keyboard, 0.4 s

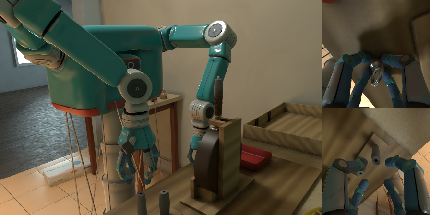R -64 316 563, -1 100 1, -63 -1 78, 45, tips 0 -29 123, 29 0 123, 0 29 123, -29 0 123. L 130 475 890, 0 100 0, 93 0 -37, 28, tips 0 21 122, 20 0 122, 0 -20 122, -21 0 122. Base. Camera 500, -1 26 96, 100 4 0

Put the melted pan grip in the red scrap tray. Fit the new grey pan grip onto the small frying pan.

L> d1 r62 q1 z16 middle 0 -1 0
